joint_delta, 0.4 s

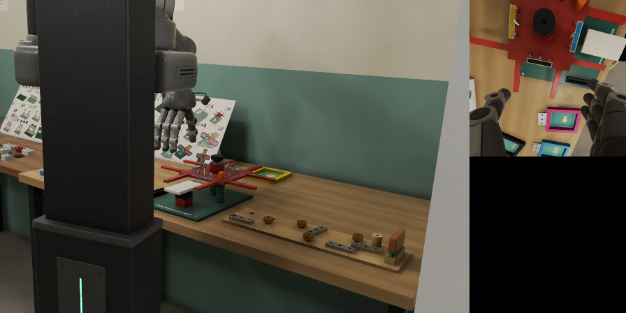R joints -58 61 -51 119 64 51 127, 494 110 971, 0 0 -100, -99 10 0, 143, tips 0 -85 176, 30 84 178, 0 81 178, -30 81 178. Torso joints 974. Base. Camera -848 -532 1267, 92 31 -22, 33 -94 5

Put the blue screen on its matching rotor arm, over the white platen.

R432527538423474489476484t500508502i500494501m500496500r500496500 T501 B500500500
